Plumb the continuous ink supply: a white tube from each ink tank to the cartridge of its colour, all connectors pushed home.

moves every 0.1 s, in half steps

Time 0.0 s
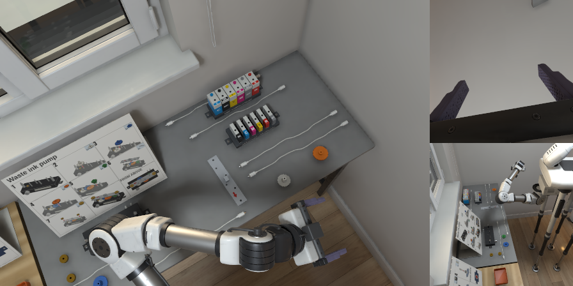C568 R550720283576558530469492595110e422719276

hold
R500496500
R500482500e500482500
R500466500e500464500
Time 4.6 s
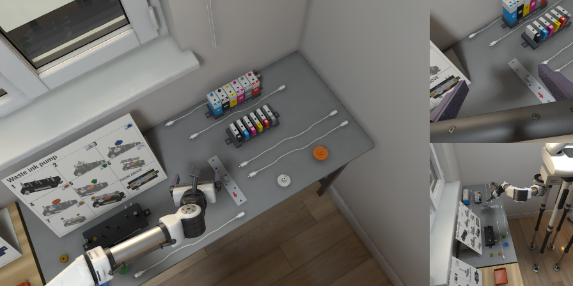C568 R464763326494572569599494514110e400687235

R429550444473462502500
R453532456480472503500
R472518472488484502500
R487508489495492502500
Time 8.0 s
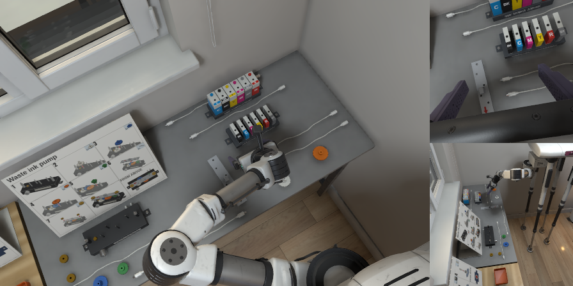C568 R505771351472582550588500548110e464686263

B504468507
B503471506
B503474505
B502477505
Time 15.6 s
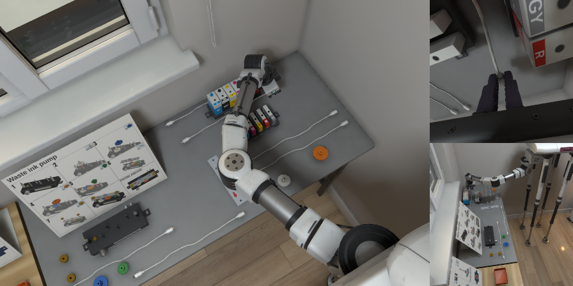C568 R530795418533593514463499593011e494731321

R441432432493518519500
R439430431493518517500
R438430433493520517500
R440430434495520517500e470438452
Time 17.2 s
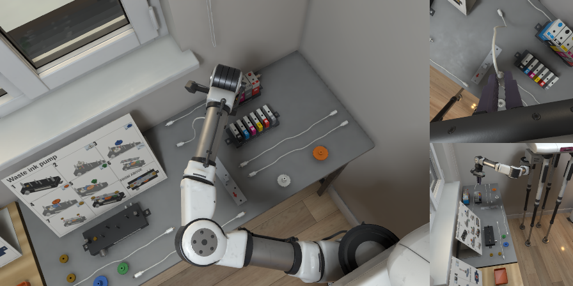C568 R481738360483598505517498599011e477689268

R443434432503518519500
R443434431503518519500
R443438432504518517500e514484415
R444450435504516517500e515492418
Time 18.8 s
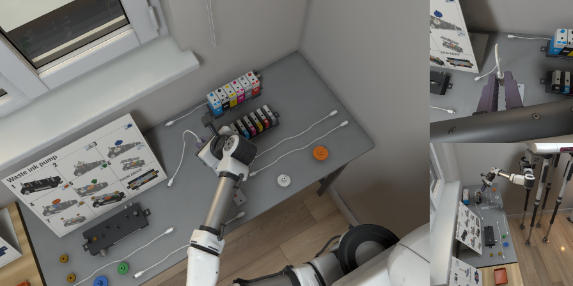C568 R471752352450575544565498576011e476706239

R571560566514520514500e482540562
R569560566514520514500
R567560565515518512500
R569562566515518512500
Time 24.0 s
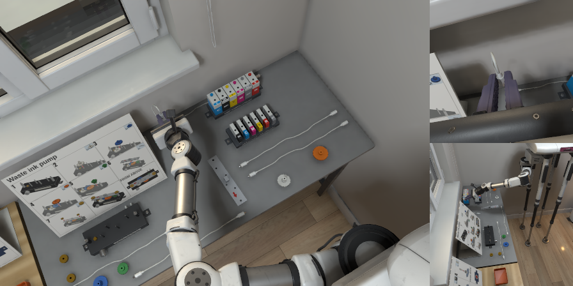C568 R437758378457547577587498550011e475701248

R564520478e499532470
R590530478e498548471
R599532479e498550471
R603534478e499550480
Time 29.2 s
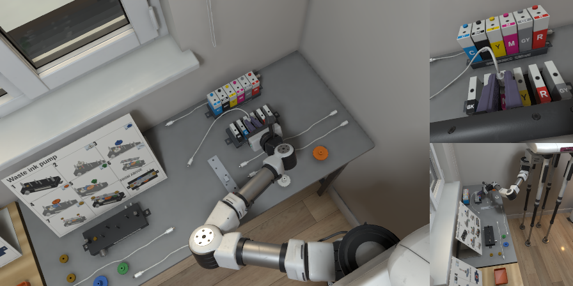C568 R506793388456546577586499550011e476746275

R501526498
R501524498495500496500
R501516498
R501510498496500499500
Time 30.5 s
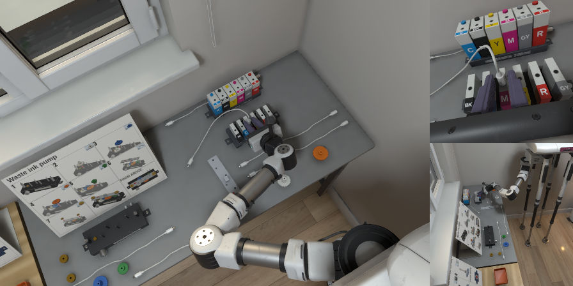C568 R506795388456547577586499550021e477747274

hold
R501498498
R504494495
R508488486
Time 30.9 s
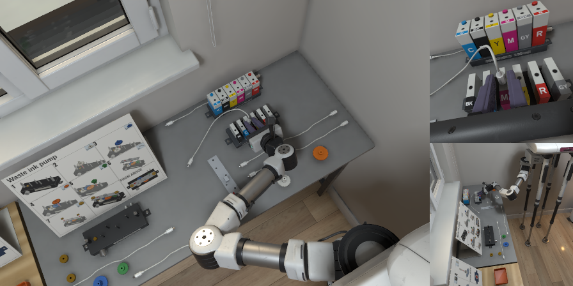C568 R507794388456547576586499550019e477747274

R511480477498502499500e494484487
R513474466495504496500e490470481
R511470461490506494500
R506470457482510491500
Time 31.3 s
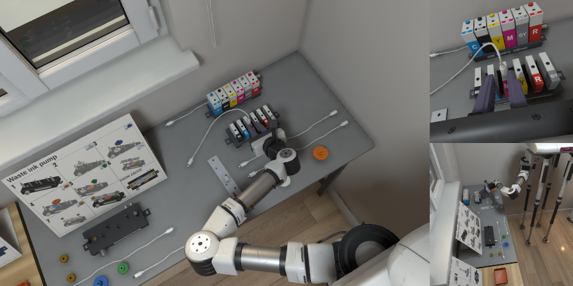C568 R510788380460553575588499547019e475741270

R502472456475514488500
R499476452469516486500e484404459
R497476452466518487500
R495476453466518487500
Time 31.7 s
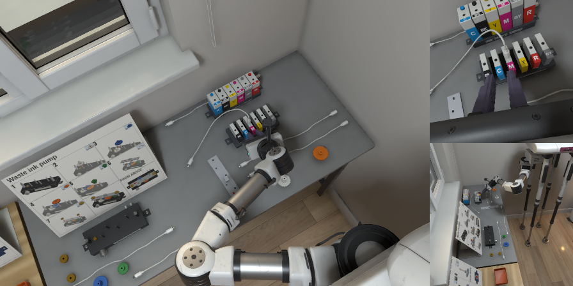C568 R510783370475571565593500536019e472723261

R492480454466520487500
R483486457466520489500
R473490459465518491500
R468496462464518492500
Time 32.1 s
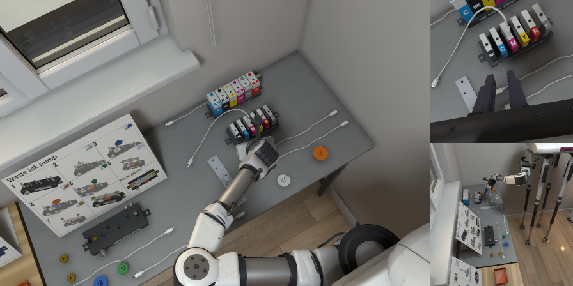C568 R506780360489587548597500523019e474702256

R463500464464518492500e516432498
R458502464464518492500e509468499
R458502464464518494500e498506499
R461504468465518497500e494514509
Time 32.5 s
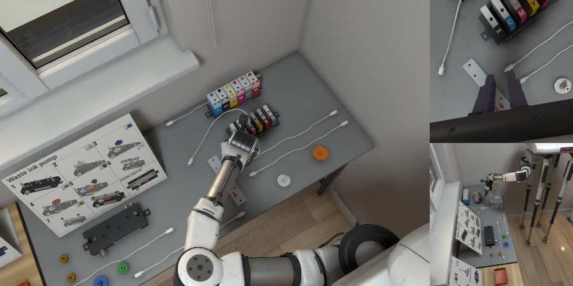C568 R497781353498597525600499510019e475695255

R461506474465518497500e498502527
R460512487464518499500
R460516499463518501500
R459520512464518503500
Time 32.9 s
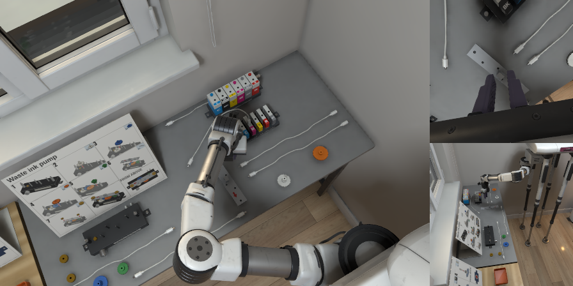C568 R488783351501600500600499496019e475696264

R460522521464518503500
R460524525464518505500
R459524527465518506500
R457524526467518508500e521520599
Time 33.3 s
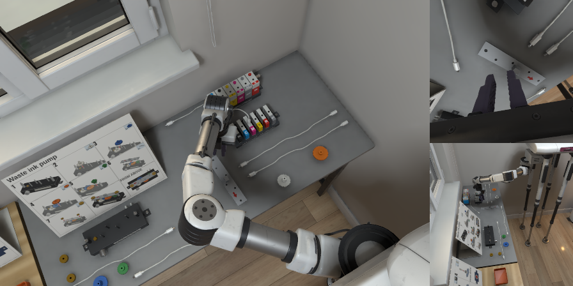C568 R481788355497597477599499484019e476701283

R458524524466518510500
R459522527466518510500
R459524527465518512500
R457524526467518513500
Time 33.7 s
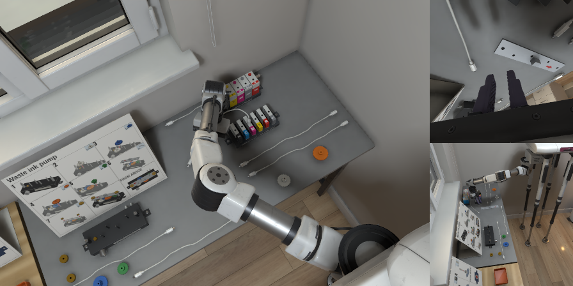C568 R472793361487588454596499471019e482707304

R458524524469518514500
R462522520473516513500
R468522511480512512500
R475518503488508508500
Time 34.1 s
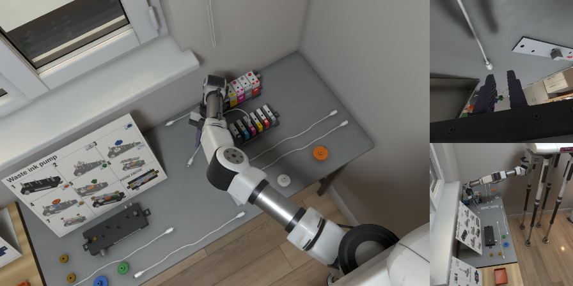C568 R464799364474575439592500461019e490716318

R485514500494504504500
R492508499
hold
hold
hold
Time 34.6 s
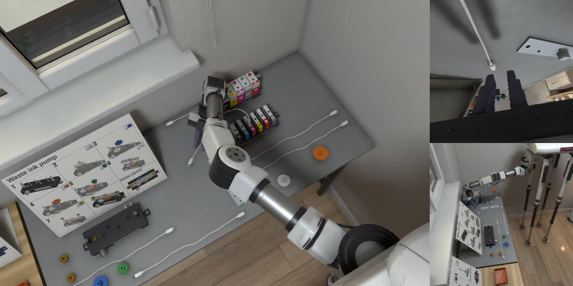C568 R462800364473574438591500460019e491719319

R495504496
R490510494
R479520488500502500500e495506496
R473528481500504500500e493508491
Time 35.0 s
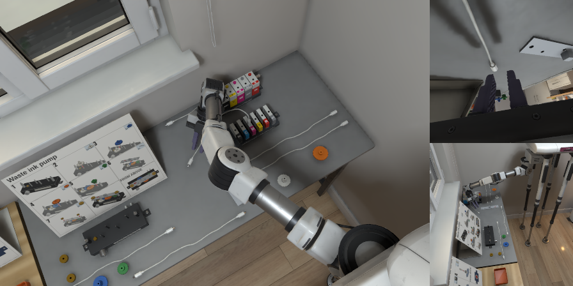C568 R460802363472574439591500459019e491719319

R471534476e492510488
R472536474500502500500e489518485
R476532478e491514484
R484526481
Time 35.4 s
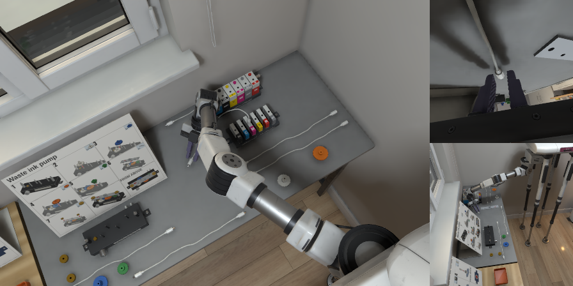C568 R454810358471574439591500458019e489723316

R491516486
R495512490
hold
hold
R497506497500502500481
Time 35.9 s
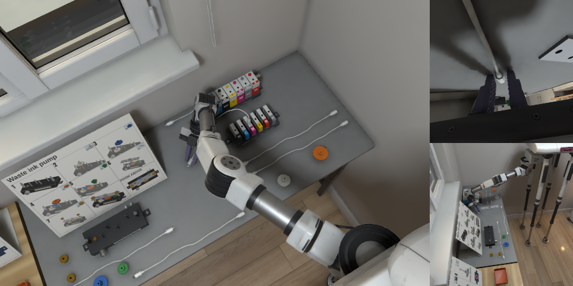C568 R453812356471574439591500458019e488724315

hold
R498506495500500500500
hold
hold
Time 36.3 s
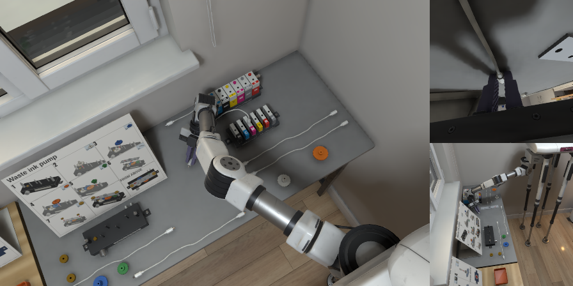C568 R453812355471574439591500458011e488723315

hold
hold
hold
R500498500503500497500
R503488499509500495500
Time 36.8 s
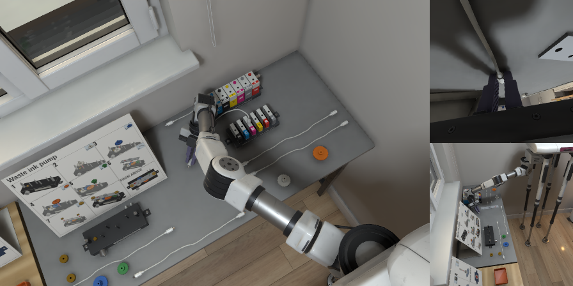C568 R453812355472575440591500457011e487723314

R512466496518500492500
R526448493524498488500
R544436492530498484500e464420421
R559432491534498483500
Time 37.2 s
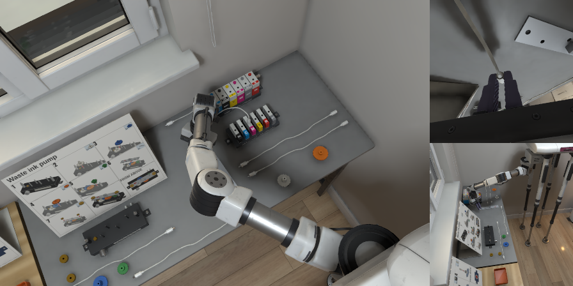C568 R460800354479587456591500458011e481711302

R570430497535498482500
R574434510535498482500
R571440528535498482500
R569446542536498480500e493476452
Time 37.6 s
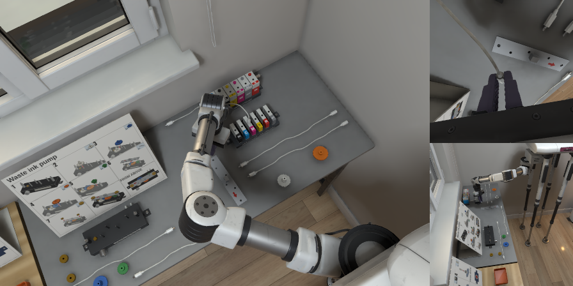C568 R473788356489597477591501459011e477699285

R569450553538498480500e495484464
R567452559537498482500e495494470
R561456563537498482500e494506478
R553462568537498482500e493514484
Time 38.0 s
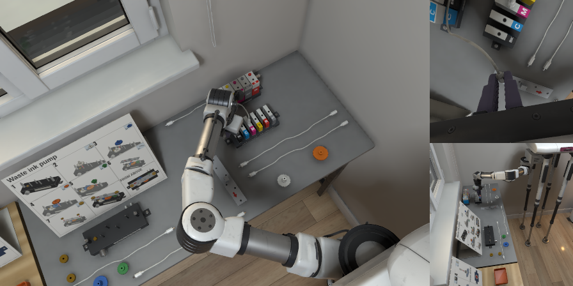C568 R487777368502600504592500460011e476698279

R541468576537498482500e493524491
R532474583537498482500e493534502
R525480589536500484500e494542510
R522482592538500485500e495544513
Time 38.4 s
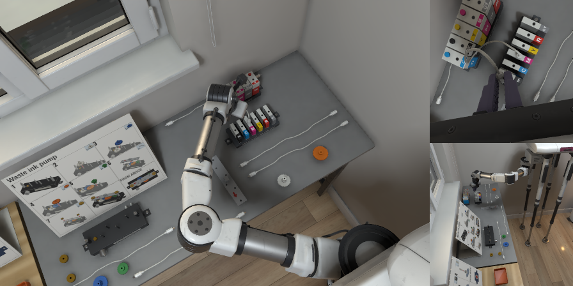C568 R494771386513594530592499461011e474704279

R517484593538498485500e496552516
R515488592538498485500e498552516
R515498588538498485500
R511510582536498484500
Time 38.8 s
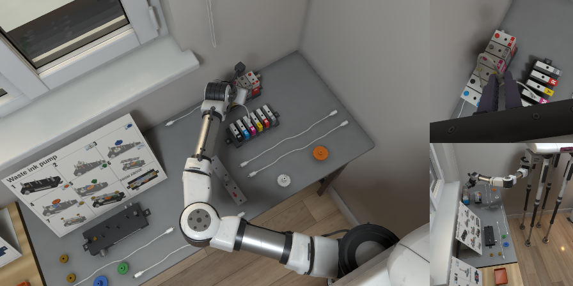C568 R498768407524579557593499463011e474715283

R505524569531498486500
R502532555525498491500
R501534535517500496500
R500532522510500497500e505530509
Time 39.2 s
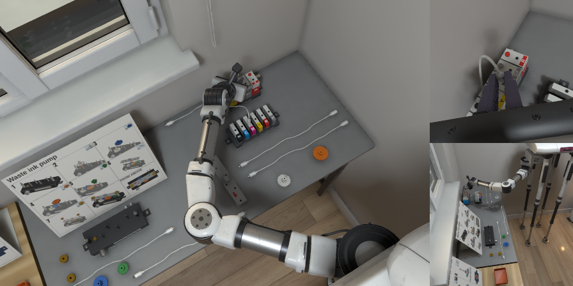C568 R498774417528568568593499463011e475729286

R500524511
R500516504
R499508502
hold
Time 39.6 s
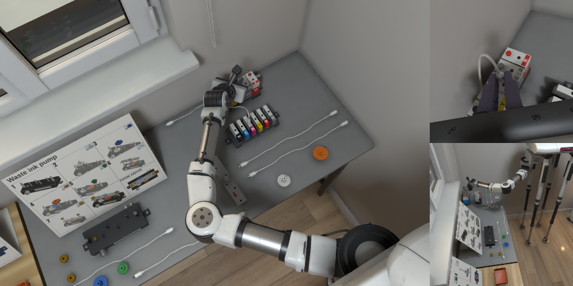C568 R498777418528566570593499463011e476731287

R500500500
hold
R500502500
R498510499
R498520499
R498522499
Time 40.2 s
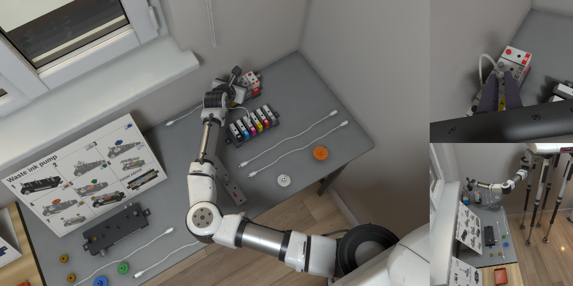C568 R498779418528566570593499463011e476733287

R500520500
R500516500
R500516500
R500516500
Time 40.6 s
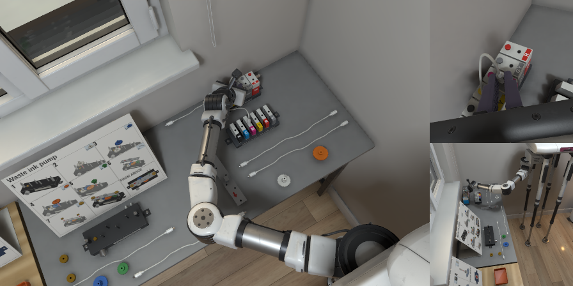C568 R497783418528566570593499463011e476735288

R501518498
R501522498497500501500
R501524498e502498507
R501524498
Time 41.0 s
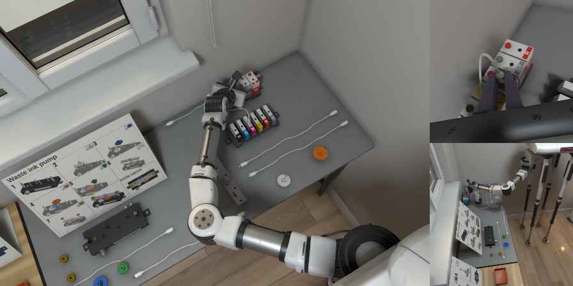C568 R497784418528565571593500464011e476736287

R501520498
R501508498
R503502499
R503500499498502499500
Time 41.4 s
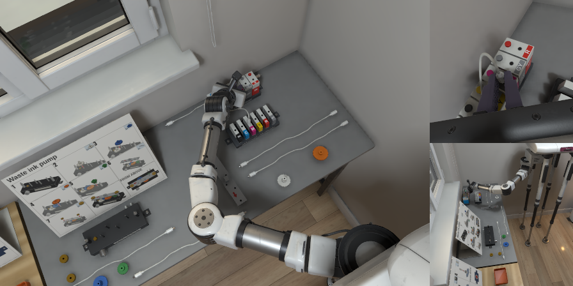C568 R497785418527566570593500464011e476735288

hold
hold
R501500498498500499510
R501500498498500499508
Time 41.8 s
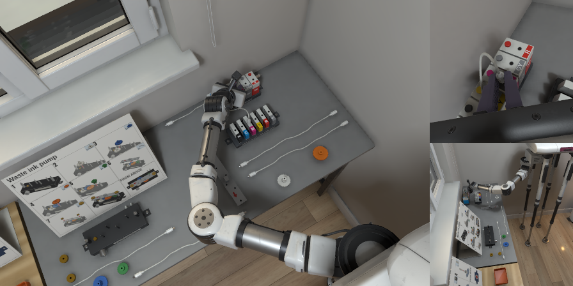C568 R497785418528566570593499463011e477736288

hold
hold
R500498500
R500496496
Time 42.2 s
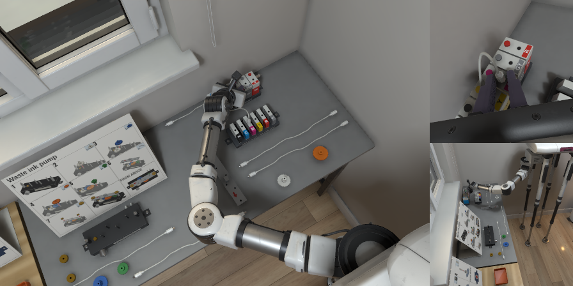C568 R497785418528566569593499463019e477736288

R495490490
R489484479
R485478468497502501500
R481480456491506505500
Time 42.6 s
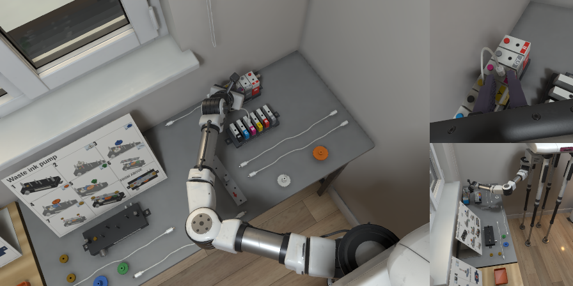C568 R496783415528566569593499463019e475734283

R474484445484510507500e489470468
R471492437479514511500e490460477
R466498433473516513500e492458486
R465504430470518516500e495456491
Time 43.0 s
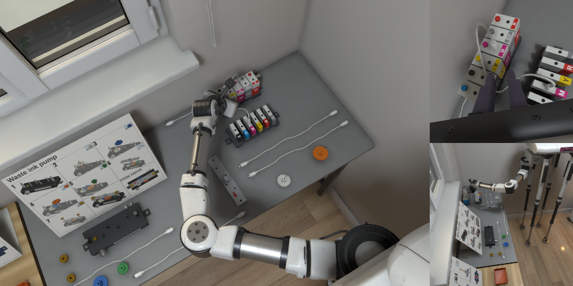C568 R491780403529576558590501456019e473727278

R463506430467520517500e497454497
R464506428469520518500
R463504430470518521500
R463504430470518521500
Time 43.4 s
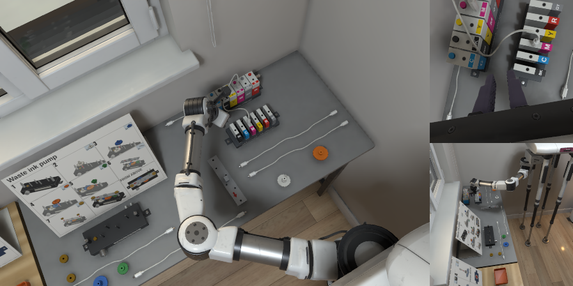C568 R482781386523591534582501442019e473718276

R465504430470520521500e502456501
R463504430472520523500e502454494
R463506430473520526500e503456497
R461512435475518527500e503468497
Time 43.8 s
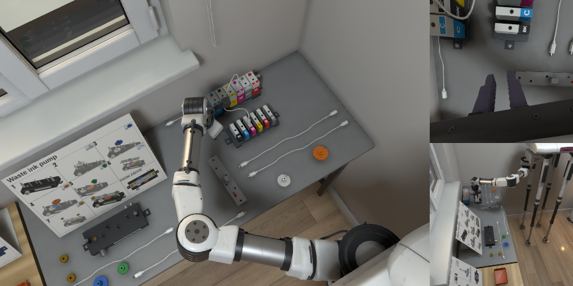C568 R476782373512598514574501432019e473709275

R459518445475518525500e505472504
R454530458477518525500e505482519
R452538475476520527500e507490531
R452538496478520530500e510500551
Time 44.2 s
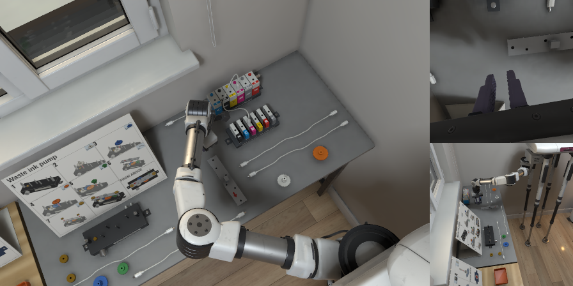C568 R465788362492600494562501422019e474705278

R456534519479518531500e516502569
R460528542481518531500e523508584
R462520558481518531516e531512596
R466516566483520532500
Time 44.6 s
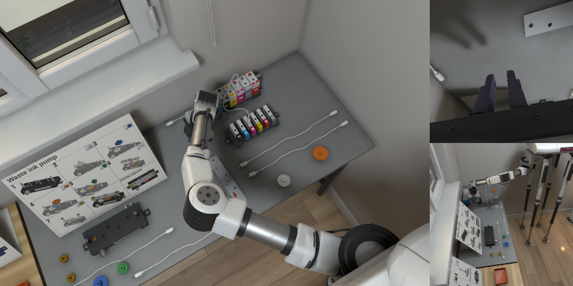C568 R456795369469593482551501414019e478707295

R466514570485520533538
R465514568488518532500
R466514564489516528540
R470516555491512522540
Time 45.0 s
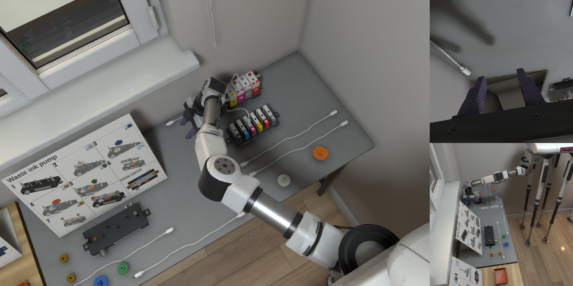C568 R449798382447582478539501408055e486713312

R476514544496510516527e532526549
R484510530499506508500
R492506516500502504500
R495504507
